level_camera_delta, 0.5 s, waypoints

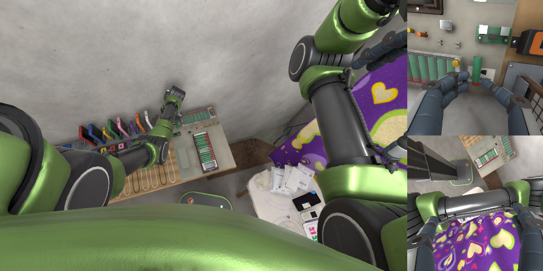R 243 192 138, 0 100 0, 17 0 99, 126, tips 0 -75 146, 12 74 147, -12 74 147. L -176 913 512, 12 99 4, -95 12 -28, 20, tips 0 19 145, 12 -18 146, -12 -18 147. Base. Head 10 66. Camera 1814, 0 91 41, 100 0 0

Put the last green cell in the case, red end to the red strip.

R500500500 L499510499501500497501t500499500i500500500m500500500 B500500500 E500500
